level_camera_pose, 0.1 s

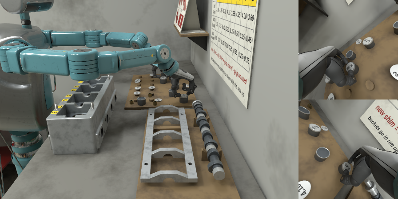R 127 395 985, 3 100 1, 94 -3 33, 15, tips 17 26 107, 17 66 108, 6 45 62. L 54 395 1249, 3 100 0, -99 3 -17, 14, tips 17 -26 107, 17 -66 108, 6 -44 63. Base. Camera 430, -2 38 93, 100 4 0
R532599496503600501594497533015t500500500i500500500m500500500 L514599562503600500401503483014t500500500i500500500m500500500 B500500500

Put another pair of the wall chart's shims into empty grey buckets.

Rt500499500i500501500 L514599562503600500401503483015t500501500i500499500
